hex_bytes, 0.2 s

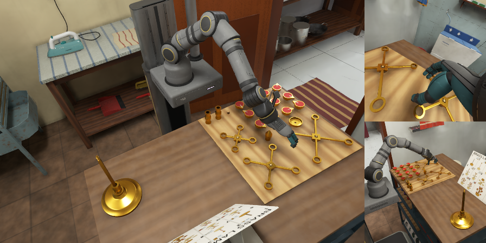R 307 734 592, 34 92 19, 47 0 -88, 54, tips 13 6 104, 18 72 105, 4 73 105. Base. Camera 830, -9 71 70, 99 12 0

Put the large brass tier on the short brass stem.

9D289095A8477F1745556800800800800800800800800800800800800
